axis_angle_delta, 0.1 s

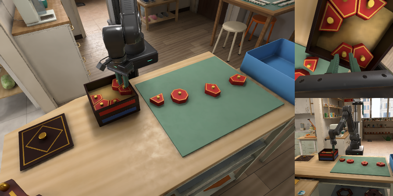R 450 -217 110, 0 0 -100, -87 -49 0, 25. Base. Camera 1037 -361 616, -64 28 -72, 45 89 -6

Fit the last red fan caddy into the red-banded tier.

position: 0.2 0.4 1.9; rotation: 0.04 0.06 1.00 1.0
base: 0.0 0.0 0.0
